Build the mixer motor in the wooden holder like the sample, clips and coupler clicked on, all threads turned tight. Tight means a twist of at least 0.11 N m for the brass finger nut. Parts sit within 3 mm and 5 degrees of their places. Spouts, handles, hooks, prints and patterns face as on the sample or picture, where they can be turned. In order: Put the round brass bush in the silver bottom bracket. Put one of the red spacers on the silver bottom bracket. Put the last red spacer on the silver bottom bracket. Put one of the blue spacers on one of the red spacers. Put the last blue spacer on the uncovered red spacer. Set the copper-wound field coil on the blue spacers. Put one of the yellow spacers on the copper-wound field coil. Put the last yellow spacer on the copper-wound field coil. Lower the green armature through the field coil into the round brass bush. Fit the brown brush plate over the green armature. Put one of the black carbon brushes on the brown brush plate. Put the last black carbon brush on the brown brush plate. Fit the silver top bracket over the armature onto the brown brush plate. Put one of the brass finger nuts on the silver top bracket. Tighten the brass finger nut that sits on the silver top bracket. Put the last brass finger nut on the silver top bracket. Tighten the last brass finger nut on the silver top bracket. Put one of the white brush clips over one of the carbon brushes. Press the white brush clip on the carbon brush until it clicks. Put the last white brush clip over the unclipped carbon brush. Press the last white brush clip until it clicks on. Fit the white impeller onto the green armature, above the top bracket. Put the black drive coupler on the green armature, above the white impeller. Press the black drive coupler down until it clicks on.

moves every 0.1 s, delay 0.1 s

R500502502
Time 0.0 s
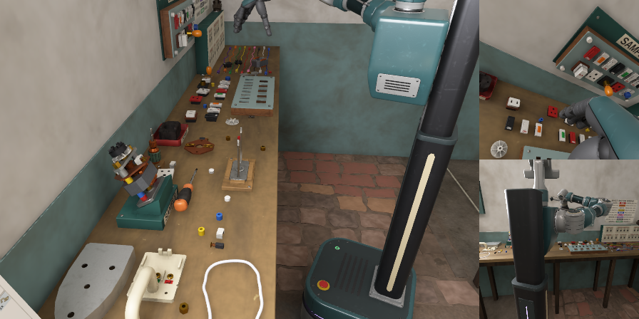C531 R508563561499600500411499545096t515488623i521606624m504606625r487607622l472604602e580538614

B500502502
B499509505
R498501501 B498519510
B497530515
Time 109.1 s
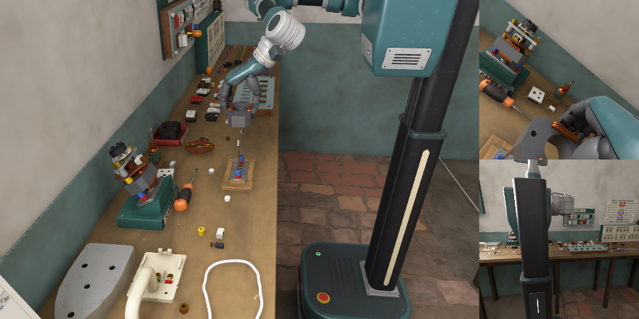C531 R498595469500600499401500511052t514514625i520581625m504581625r487581622l472577609e514534552

R501506504
R501506504
R501506504
R501506503
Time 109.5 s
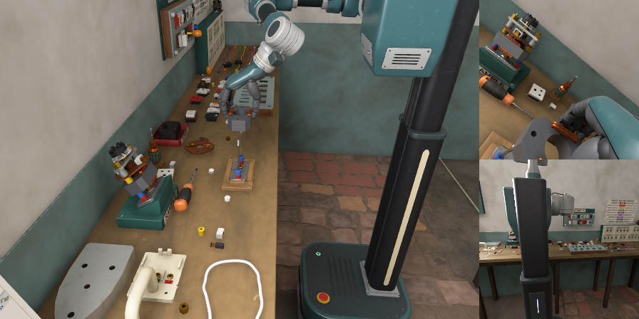C531 R498598470500600499401500511052t514514625i520581625m504581625r487581622l472577609e515535553

R501506502
R501506501
R501505501
R501504502
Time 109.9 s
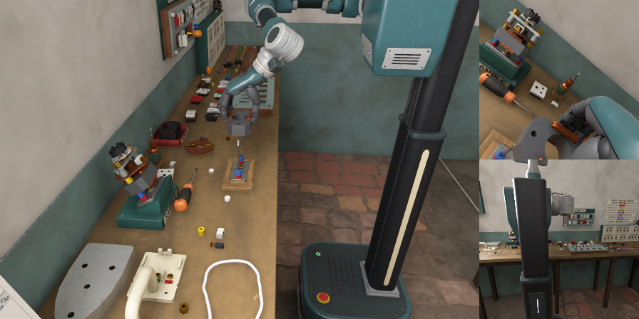C531 R498601470500600499401500511052t514514625i520581625m504581625r487581622l472577609e514537553

R501502502
hold
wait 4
R501497503
hold
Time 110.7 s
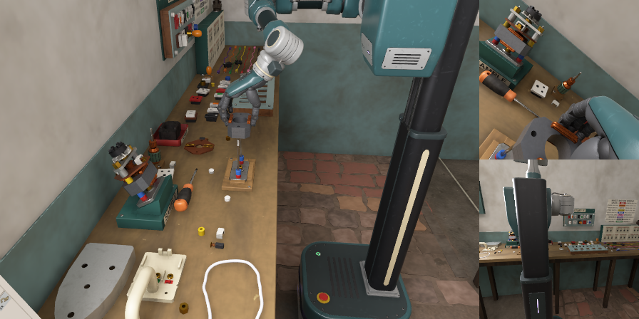C531 R498603470500600499401500511052t514514625i520581625m504581625r487581622l472577609e514538553

hold
R502498502
hold
hold
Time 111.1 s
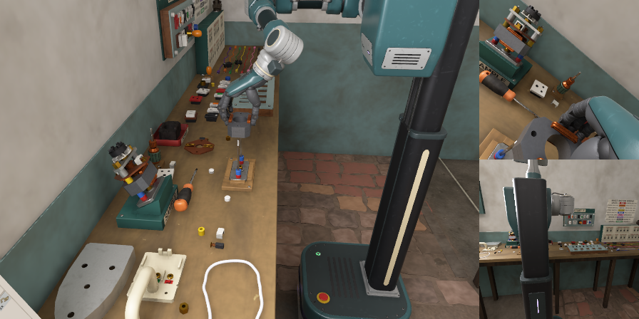C531 R498603471500600499401500511052t514514625i520581625m504581625r487581622l472577609e515538553

R500499501499500500500
R499501500498499500500
R500502501
R501503502
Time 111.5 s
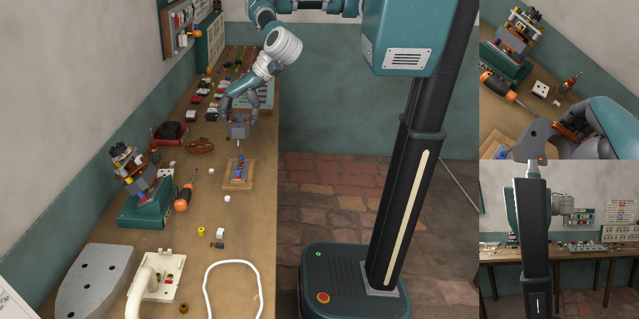C531 R497603471500600498400501510052t514514625i520581625m504581625r487581622l472577609e515538554

R501504501
R501504501
R501504501
R501503502
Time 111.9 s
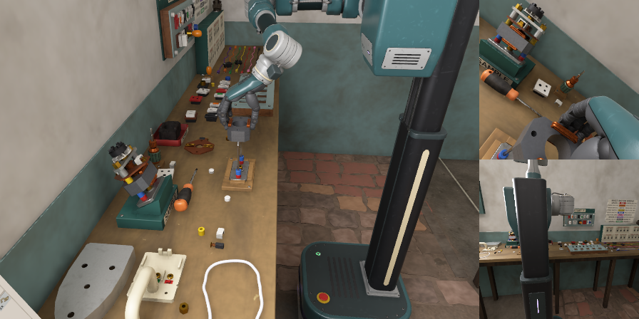C531 R497606471500600498400501510052t514514625i520581625m504581625r487581622l472577609e515540554

R501501502
hold
hold
R502504502
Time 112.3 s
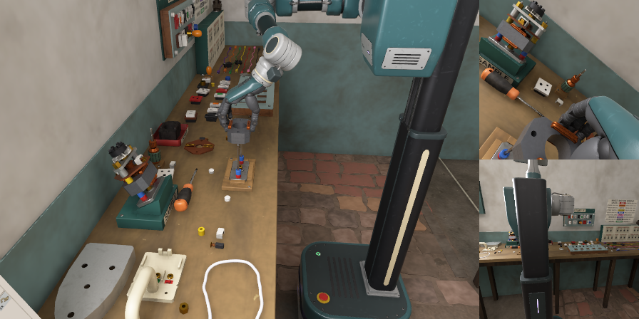C531 R497607471500600498400501510052t514514625i520581625m504581625r487581622l472577609e515540554

R502511502
R501517501
R501520501
R501521501
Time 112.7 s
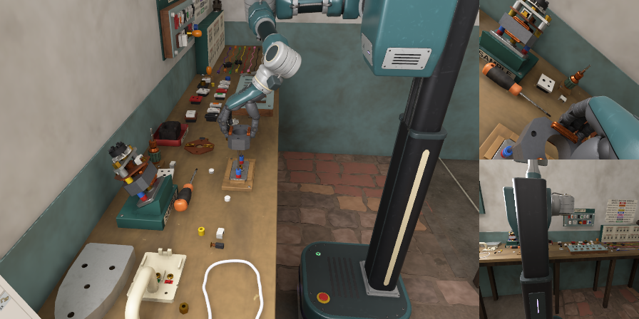C531 R497613471500600498400501510052t514514625i520581625m504581625r487581622l472577609e515543553

R501520502
R501517502
R501516501
R501514501
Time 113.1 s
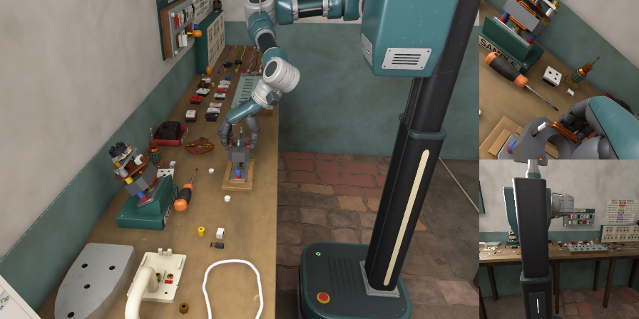C531 R497622471500600498400501510052t514514625i520581625m504581625r487581622l472577609e515548552

R501512501
R501509501
R501506501
hold
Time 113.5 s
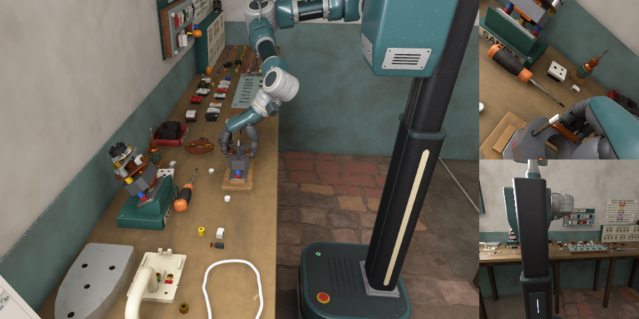C531 R497628471500600498400501510052t514514625i520581625m504581625r487581622l472577609e515552551

R501499502
hold
hold
hold
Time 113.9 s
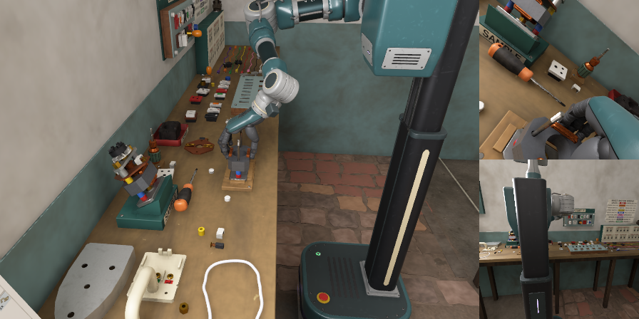C531 R497629471500600498400501510052t514514625i520581625m504581625r487581622l472577609e515552551

hold
R501501501500499500500t501533491i501482497m501489497r500495500
R501500502t500512499i500494500m500496500r500498500
R502500502t500499500i500501500m500501500r500501500l500501500
R501500501500501500500t500499500i499501500m500501500r500501500l500502500
Rt500499500i500502500m500502500r500502500l500503500
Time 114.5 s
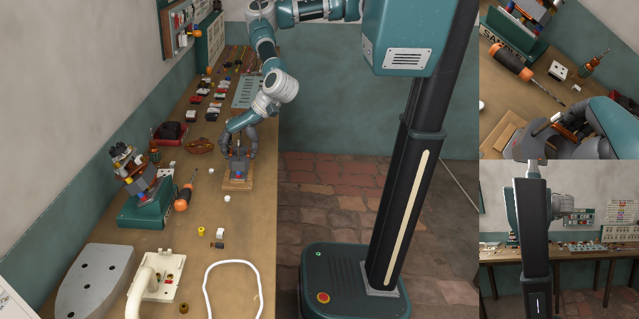C531 R497629471500600498400500509056t515512625i521582625m504582626r487582622l472578609e515552551

Rt500499500i500502500m500502500r500503500l500503500
Rt500495499i500505500m500505500r500505500l500507500
R501501502t500490499i500510500m500510500r500510500l500512499
Rt500493500i500507500m500507500r500507500
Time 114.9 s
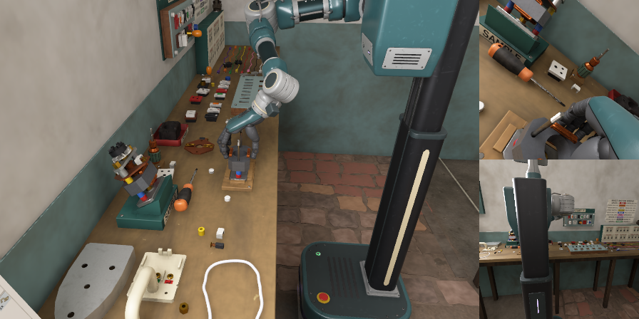C531 R497628471500600498400501510063t514508624i520586626m504586626r487587622l472584609e515552551

Ri500502500m500502500r500502500l501504500
Rt501501501i500498500m500498500r500498500l501500500
R501501502t501501500
Rt500501500
hold
Rl500499501
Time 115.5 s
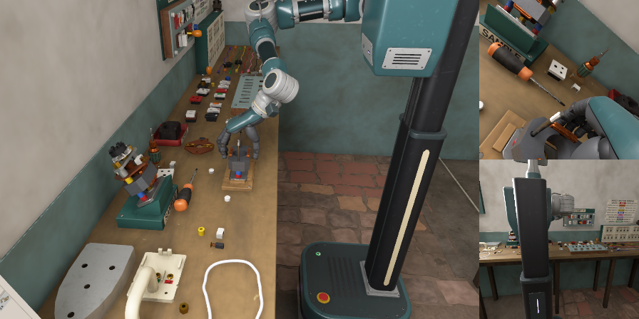C531 R497629471500600498400501510071t515504625i520590626m504590626r487590622l473591608e515552551

hold
R501497501l500501500
R501489502l500501500
R501476502
R501463502e497483493
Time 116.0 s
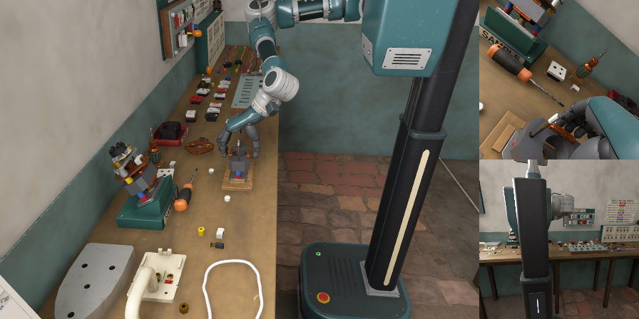C531 R497627471500600498400501510071t515504625i520590626m504590626r487590622l473591608e515551551

R501457501e497479494
R501458501e498480491
R501465501e498483489
R501477501e498488487
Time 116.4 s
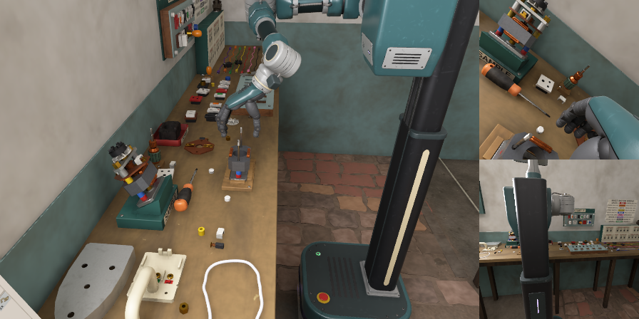C531 R497609471500600498400500510071t515504625i520590626m504590626r487590622l473591608e515542554

R501487501
hold
hold
hold
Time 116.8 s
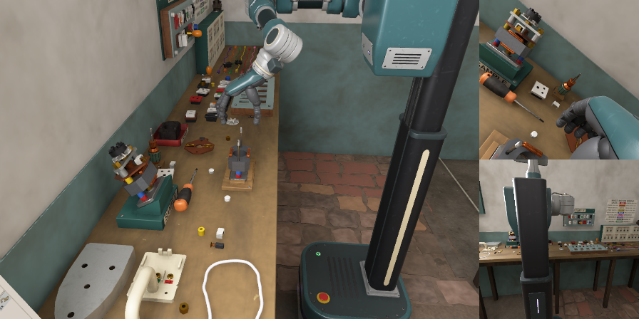C531 R497602471500600498400500510071t515504625i520590626m504590626r487590622l473591608e515538554

Rm500499499
Rt500497500i499505500m500487497r500493499l500499500
Rt500491500i497510500m501466481r501471490l502481502
Rt500486499i495514499m502460463r502453467l506457491
Rt500488498i496510498m502470459r502461453l507450465
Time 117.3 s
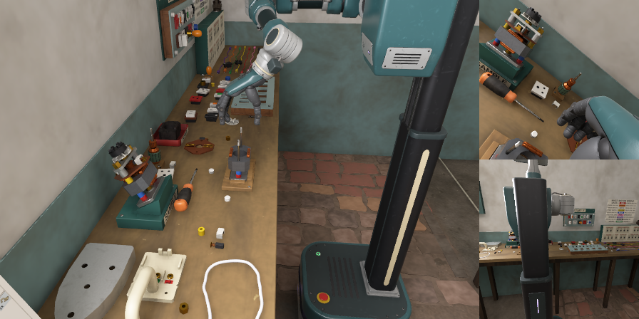C531 R497602471500600498400501510069t515500625i519595626m504573620r488578619l473586610e515538554

Rm501488473r501483460l503470452
Rr501497480l500493466
Rm500499494r501500495l499503485
Rm500500495r501500498
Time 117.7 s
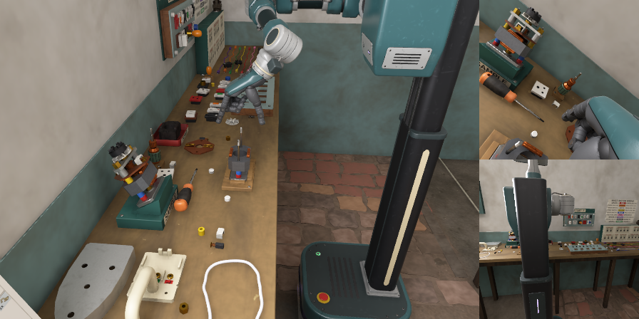C531 R497602471500600498400501510071t515488623i515604624m506543579r489540570l478538565e515538554

Rr500500496l501500497
R501501505500501500500t501510502i500496501
R501502513499502500500t501516502i500490501
R499504525499505500500t500516501i500488501
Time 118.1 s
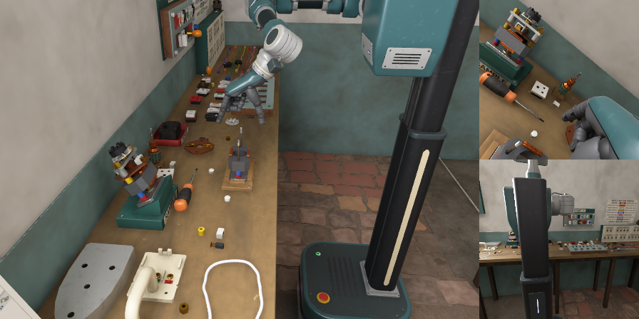C531 R497602471500600498401501510068t515490623i515603625m506543574r490540567l479539560e515538555

R496506539498508500500t500512500i500491499
R494507548497510501500t500511500i500491500
R494507553497510501500t500514500i500489500
R494507555498511501500t500513500i500488500
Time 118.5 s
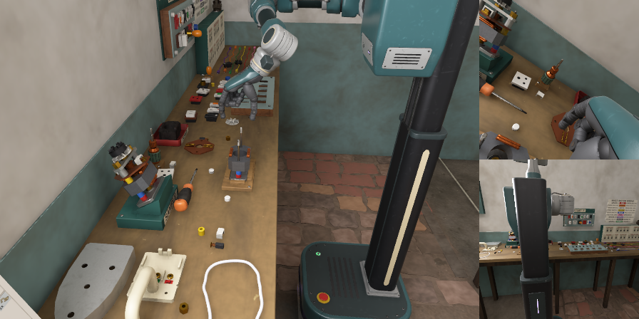C531 R496604486500600495402501521042t515509624i515589625m506543574r490540566l479539560e518539568

R494507555498511501500t500510500i500490500
R494508554497511501500t500508500i500488500
R493508555497511501500t500504499i500493499
R493508555498512501500t500498500i500498500
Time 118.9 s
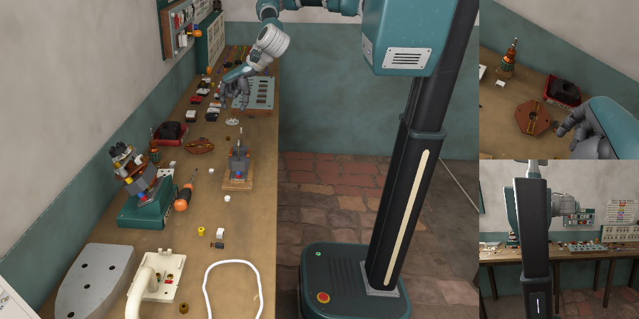C531 R493607509497600491407501536021t515523625i515574626m506543574r490540566l479539560e527540588

R494508555498512501500t500499500i500498500
R494507554498511502500t501515496i502483496m500500499r500500498l500500498
R494508554498511502500t500501500i500499500m500500501r500501500l501500500
R494508555498511502500t500504499i500497499m500500501r500500501l501500500
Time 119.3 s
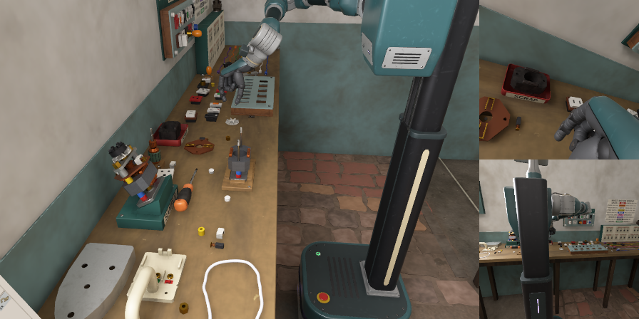C531 R490610532493599488414501552013t515526624i516566625m506543573r490540566l479539559e540541604

R494508555497511502500t499494502i498506502r500500501l500500501
R494507554497511502500
R494507554498512502500
R494507554499512502500
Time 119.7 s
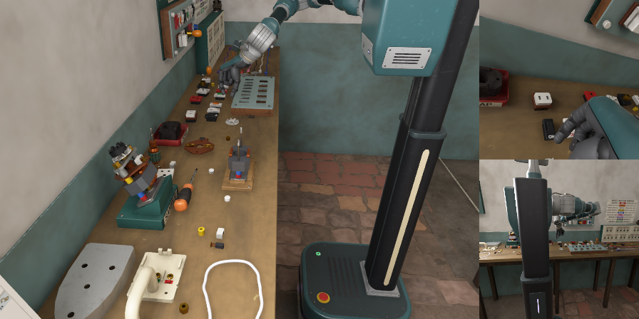C531 R487613555489598485424501565014t515526624i515567626m506543574r490540566l479539560e556542616

R494508554498511502500
R494508554498511503500e515498507
R494508554498511503500
R494507553499511503500
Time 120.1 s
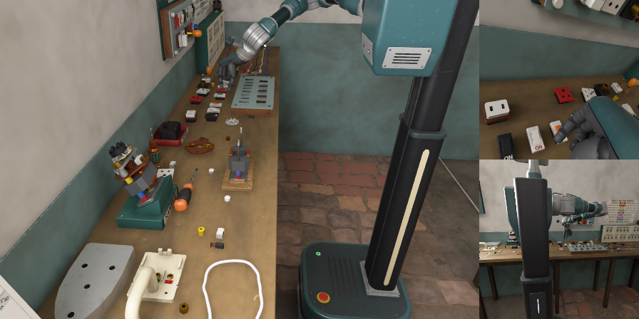C531 R484616578483597485436501577015t515525625i515568626m506543574r490540566l479539560e567542621

R495508554499511502500
R494507554499512503500
R494508554499512503500
R494508553499511503500
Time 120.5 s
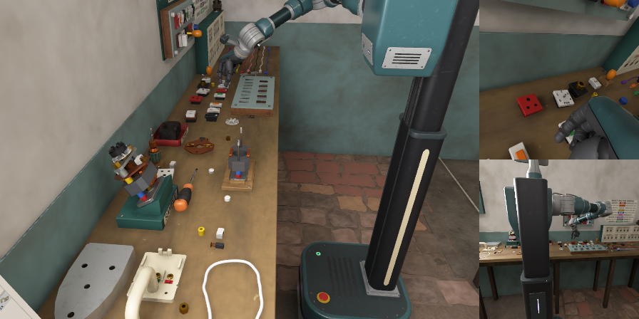C531 R481619602477596487450500587015t515525625i515568626m506543574r490540566l479539560e574543624

R494508553499511503500e499498500
R494508553499512503500
R494507553499512503500
R495508553499511503500
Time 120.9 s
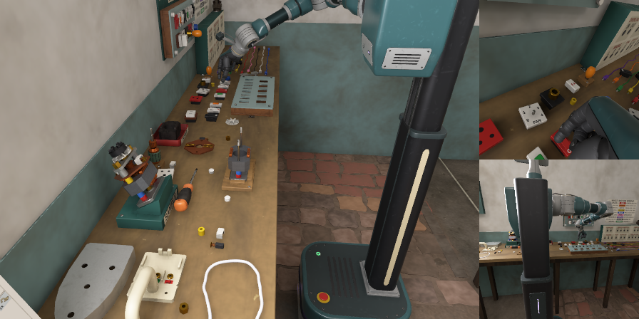C531 R478622624471595489466500594015t515525625i515568626m506543574r490540566l479539560e575543624

R494508554500511503500
R494508553500511503500
R494508553500511503500
R494509549500511503500
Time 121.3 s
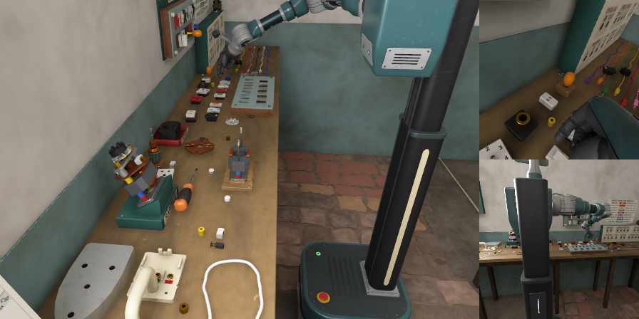C531 R475625647465594493482500598015t515525625i515568626m506543574r490540566l479539560e572546623

R493513540500509502500
R492517527500506501500
R493518513
R495514504
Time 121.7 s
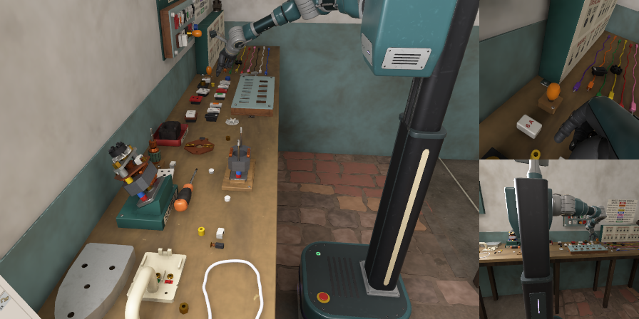C531 R472629664462592498494500600015t515525625i515568626m506543574r490540566l479539560e563551619

R497507502
R499503501
hold
hold
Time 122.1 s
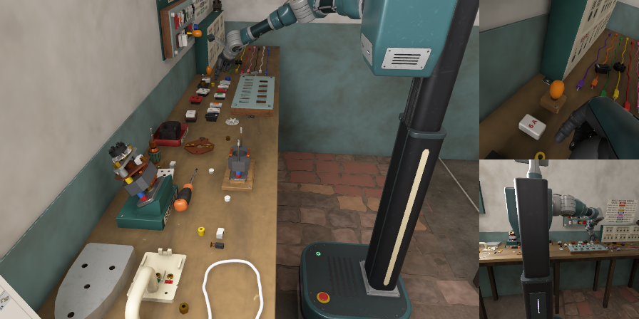C531 R470633665462592498495500600015t515525625i515568626m506543574r490540566l479539560e560553617

R498508502
R495514502
R492517502
R492517501t500504500i500497500
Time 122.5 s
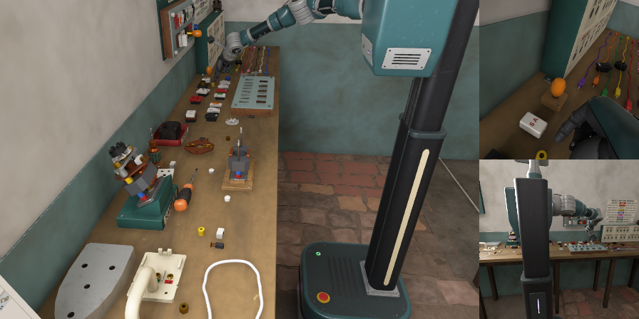C531 R470635665462592498495500600015t515525625i515568626m506543574r490540566l479539560e558555615

R494516502t501505499i501495499m500500499
R495513502500500501500t500503500i500497500m500501500
R497508502
Rm500500501
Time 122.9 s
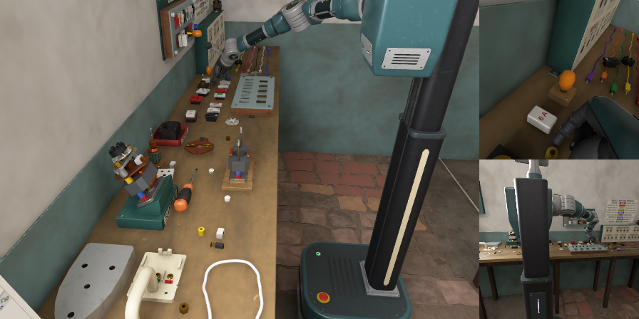C531 R467641665462592498495500600010t515529624i516564625m506543574r490540566l479539560e554560611

hold
R499501503t500503500i500496500
Rt500506500i501493500
Ri501493500
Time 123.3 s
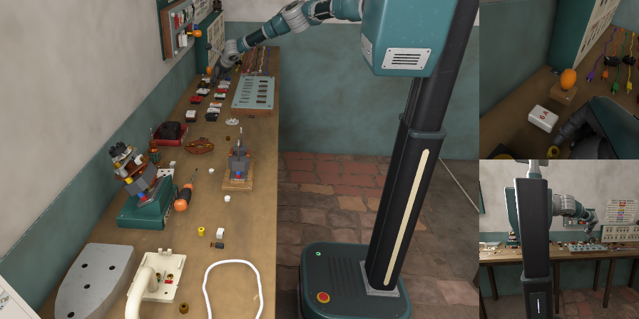C531 R467641665461592499495499600008t515530625i515562626m506543575r490540566l479539560e553561611

Rt500505500
Rt500503499i500495499m500500499
Rt501508497i501491497m500500498r500500498l500500498
Rt501511496i502488495m500500497r500500497l501500497
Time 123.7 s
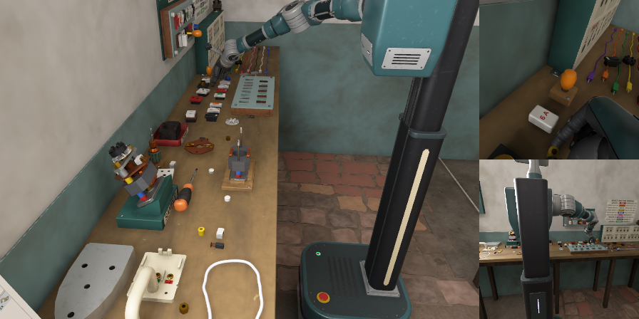C531 R467641665461592498495499600003t515533625i516559626m506543574r490540566l479539560e553561611

Rm500500497r500500497
Rt501512496m500500497r500500497l501501497
Rm500500497r500500497
Rm500500497r500500497l500500498
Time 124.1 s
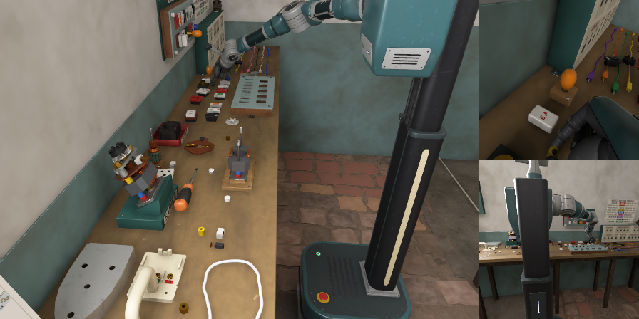C531 R467641665461592499495499600002t515534624i516558625m506544571r490540562l479540556e553561611

R500500502i502489496m500500497r500500497l500500498
R500493502
R500483503m500500497r500501497l500501498e506480509
R500468503
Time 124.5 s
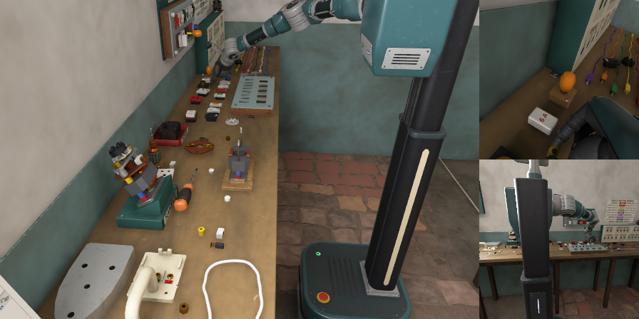C531 R467639665461592499495499600002t515534624i516558625m506544567r490540559l479540553e554560612

R501456502m500500497l500501498
R501450498t501511497m500500497r499501499
R501450492500499500500
R501458478500497500500
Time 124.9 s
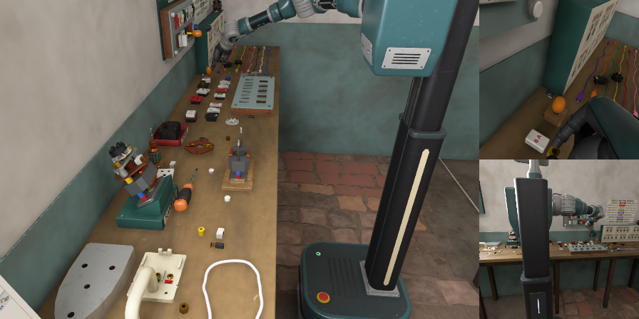C531 R467619664461592499495499600002t515534624i516558625m506544564r490541557l478541551e560548618

R501469464499495500500m500501499r500502499l500501500
R501482453499494500500
R501493448499494500500
R501499446500494500500
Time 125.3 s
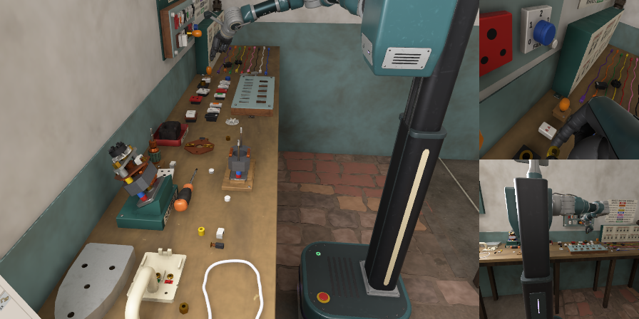C531 R467607647461592496488499599003t515534624i516558625m506545562r490543556l478542551e569541622

R501500447500493500500e496495499
R501500447499493500500e494494498
R501500446499493500500e489496496
R502500446499494500500
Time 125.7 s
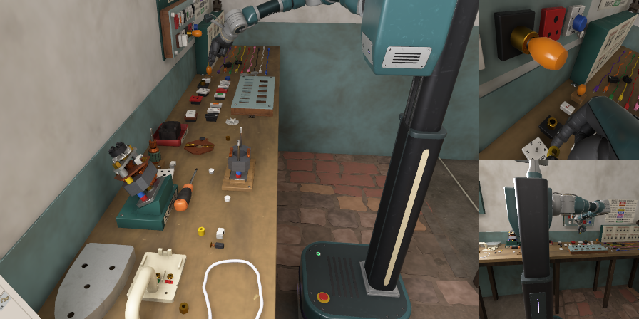C531 R467607623462592492479499598003t515534624i516558625m506545562r490543556l478542551e570540622

R502499446499494500500
R502499446499493500500
R501499447500493500500
R502499447500494499500
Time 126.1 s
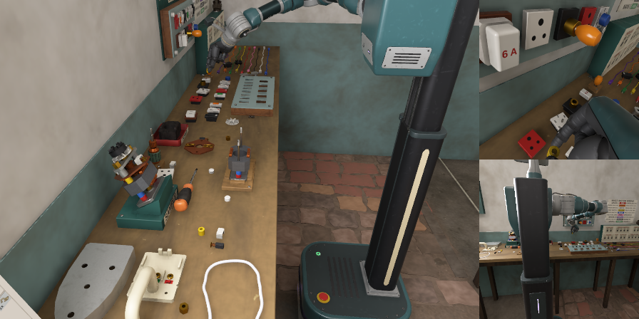C531 R468605599462592488469500595003t515534624i516558625m506545562r490543556l478542551e566540621

R503500447500494499500e470496485
R506500447499494500500
R509498447499494500500
R513499448500494500500
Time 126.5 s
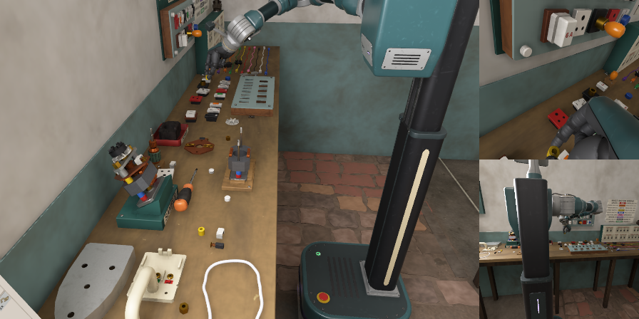C531 R469605575464592485461500592003t515534624i516558625m506545562r490543556l478542551e557539616

R515499448500493500500
R517499449499494500500
R518499450499494500500
R518499450500494500500
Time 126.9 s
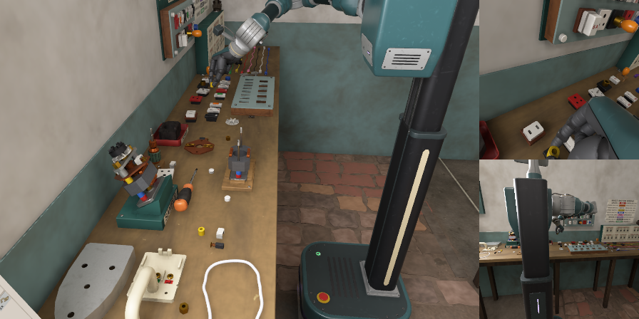C531 R475604552465592482453500588003t515534624i516558625m506545562r490543556l478542551e548541611

R518499449500494500500
R518499449500494500500e462502459
R518499450500494499500e463501456
R519499450500494499500e465504454
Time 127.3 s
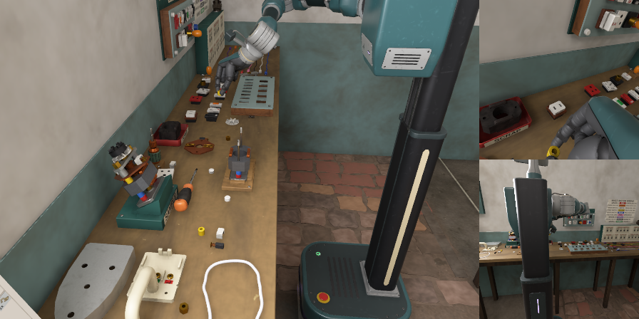C531 R483603529467592479445499584003t515534624i516558625m506545562r490543556l478542551e536542600

R519499450499494500500e467505450
R518499449499494500500e467496444
R518499449500494500500e469490440
R518499450500495500500e472483435
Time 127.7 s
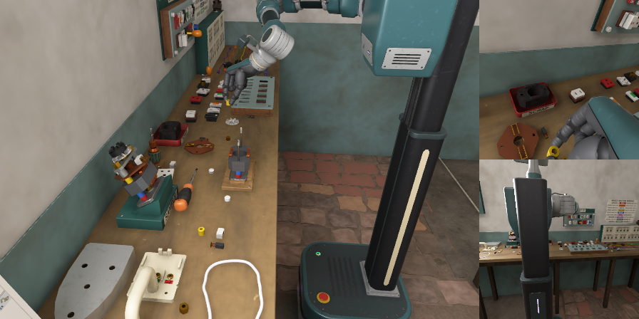C531 R490602506470592476438500579003t515534624i516558625m506545562r490543556l478542551e524542583

R518500451499495500500e477489435
R517503455500495500500e484501440
R515505462500495500500
R509510477t502512497i501490497
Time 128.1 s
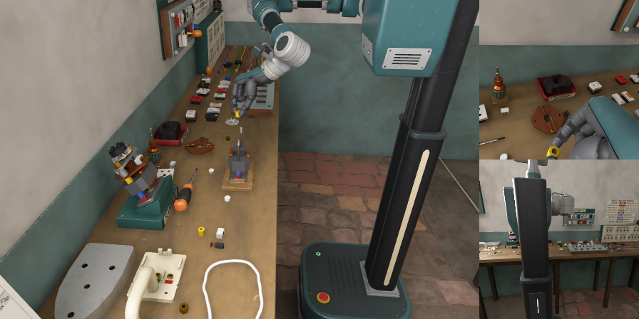C531 R497603485471592474433500574003t515534624i516558625m506545562r490543556l478542551e516538562

R504513492
R502509500
hold
Rt501510497i502488496
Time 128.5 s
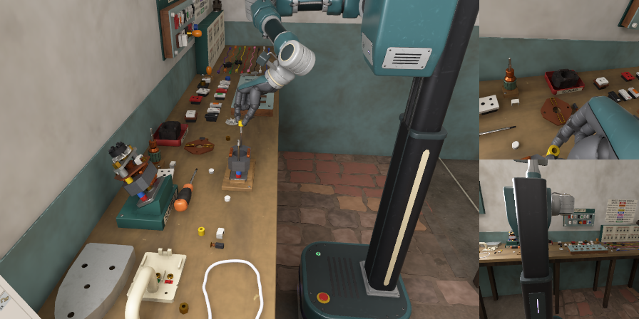C531 R499607481472592474431500573002t516535624i516559626m506545562r490543556l478542551e515541555

R500501501500499500500
hold
hold
hold
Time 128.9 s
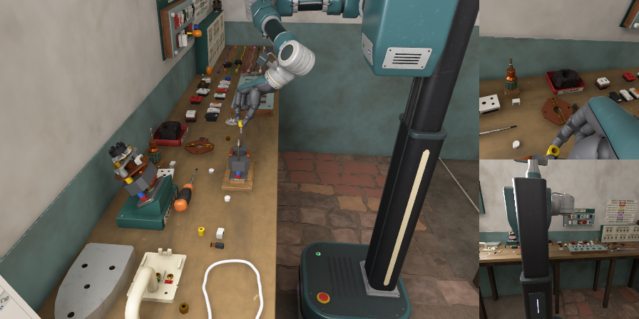C531 R499607481472592473431500572002t516535624i516559626m506545562r490543556l478542551e515541555

R502501501501500500500
R502502501
R501504501501500500500
R501506501
R501506501t499510497
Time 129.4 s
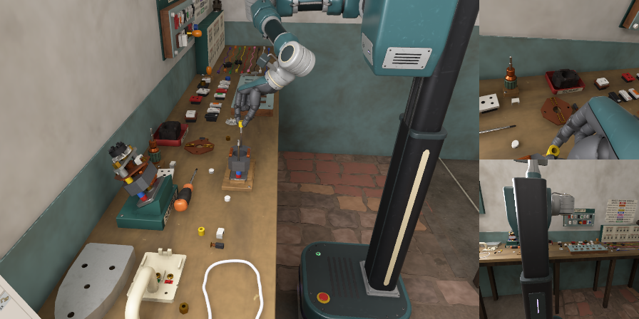C531 R499607481472593475431499572002t516535624i516559626m506545562r490543556l478542551e515541554

R501506501
R501505501
hold
hold
